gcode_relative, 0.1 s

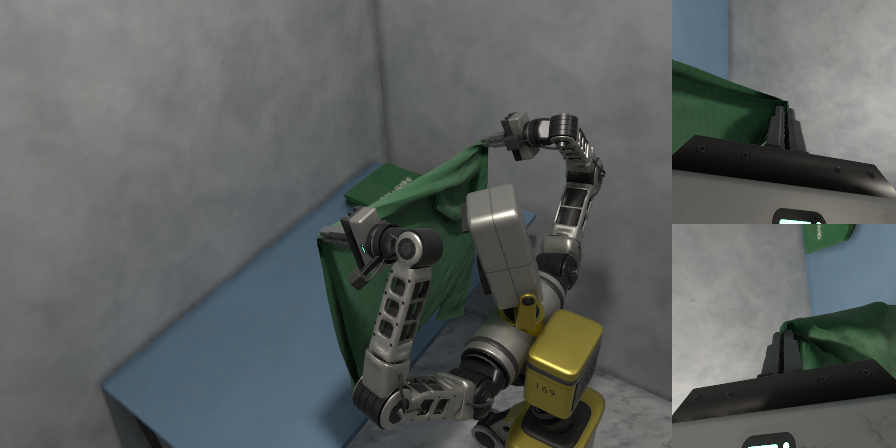R 292 -307 572, 91 0 -41, -41 0 -91, 3. L 293 312 706, 96 0 -27, 27 0 96, 3. Base. Camera -331 919 1404, 56 -56 -61, -77 -62 -13

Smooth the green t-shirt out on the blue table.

T1 G91 G1 X0.0 Y0.0 Z0.0 A0.0 B0.0 C0.0 S0.6
T2 G91 G1 X0.0 Y0.0 Z0.0 A0.0 B0.0 C0.0 S0.0
M100 (base) 0.8 0.0 0.0
